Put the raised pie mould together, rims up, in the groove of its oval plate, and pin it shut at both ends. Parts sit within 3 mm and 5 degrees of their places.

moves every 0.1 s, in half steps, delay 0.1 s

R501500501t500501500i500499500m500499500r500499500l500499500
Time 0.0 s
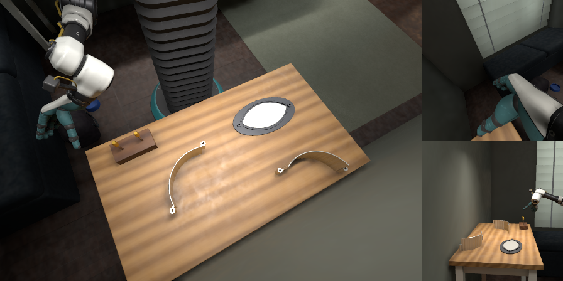C569 R396632304484562423404510527096t515488623i521606624m504606625r487607622l472604602e399610408

R499498499497500503500t500512501i500488501m500488500r500488500l500491505
R496496493494500505500t500511501i500487501l500492504
R492496488491500508500t500515501i500487501m500488500r500489500
R489496483487498512500t500513500i500488500m500488500r500489500l501490504
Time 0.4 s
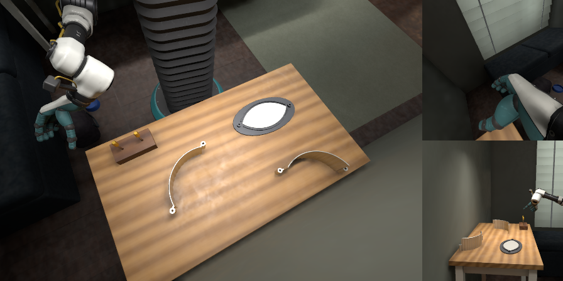C569 R394631302482559421404507527079t515500624i521592626m504594625r488595622l472595607e400610408

R487494477482496516500t500513500i500489500m500488500r500488500l500487502
R487492474479496522500t500512500i500490500m500488500r500488500l500487501
R491488473478494523500t500512500i500489500m500488500r500488500l500490500
R497486473476490522500t500510500i500488500m500488500r500488500l500490499
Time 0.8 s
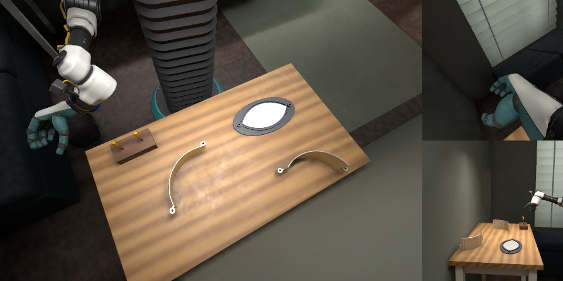C569 R391629296478544413403497523049t515515625i521579626m504580625r488580622l473580609e403611409

R501488477479490519500t500509500i500493500m500489500r500489500l500496500
R502492482485490516500t500502500i500494500m500495500r500495500l500496500
R505492487491492511500t500503500m500497500r500497500l500497500
R505494493493494507500t500503499i500496499
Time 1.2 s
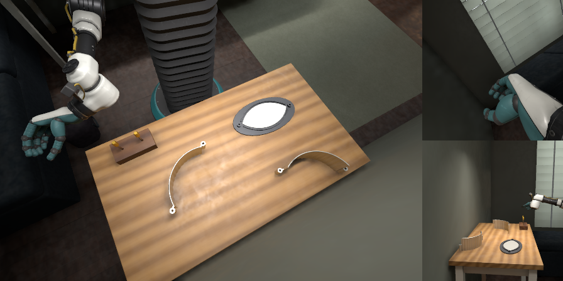C569 R391626291480531407402488517033t515522625i521570626m504570625r488571622l473573609e405612409

Rt501512497i500493498m500496499
R503500500t500503499i500498499m500498499
Rt500498501i500502501m500501500
Ri500504501m500502500
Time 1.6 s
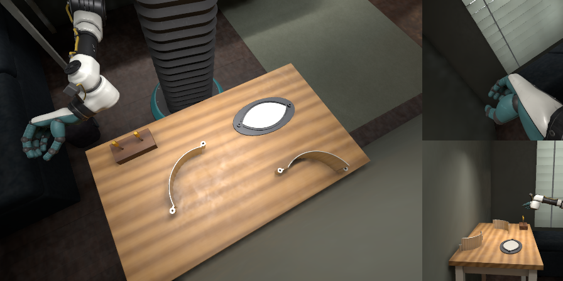C569 R392626291481529406402488516024t515528623i521566625m504568625r488570622l473571609e405612409

hold
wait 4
B500501501
B503507508
R503500503 B507518521
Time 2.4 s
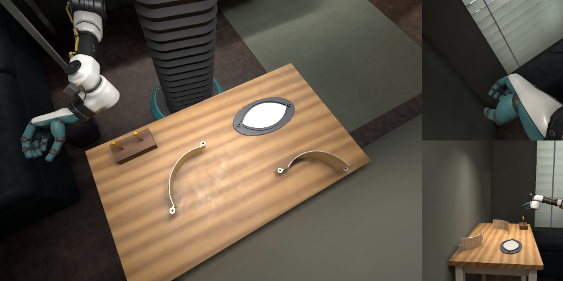C569 R392626290482529406402488515030t515524625i521569625m504569625r488570622l473571609e407612409

B511531535
B514542546
B517550556
B519556564
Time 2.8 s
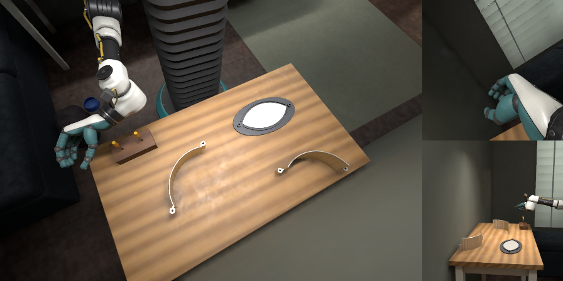C569 R428626283493529405401488504030t515524625i521569625m504569625r488570622l473571609e432612401

B520559567
B519559566
B518557564
B517551558
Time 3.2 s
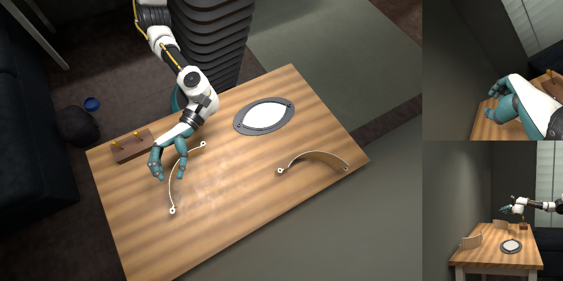C569 R492626278512529405402487484030t515524625i521569625m504569625r488570622l473571609e471612395

B515544550
B512534539
B508523527
B504510512
